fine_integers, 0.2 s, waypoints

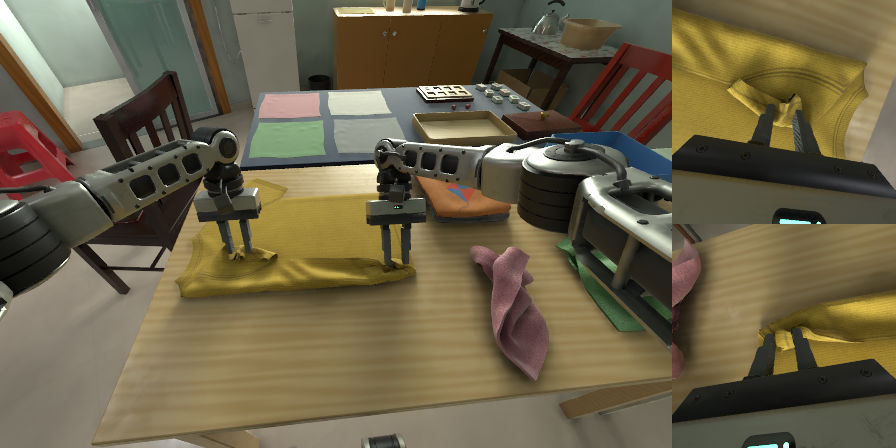R 442 -166 787, -64 1 -76, 1 100 0, 25. L 502 158 794, -30 0 -95, 1 100 0, 26. Base. Head -6 46. Camera 120 -8 1233, 69 -7 -72, -10 -99 0
44177,-16624,78720,-171,-24413,-80,2548,50204,15842,79359,-118,-28395,-44,2586,0,0,0,-1013,7984

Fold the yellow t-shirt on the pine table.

45198,-16636,78984,-171,-25290,-88,2548,51248,15837,79676,-130,-28916,29,2585,7,5,2,-1020,7982
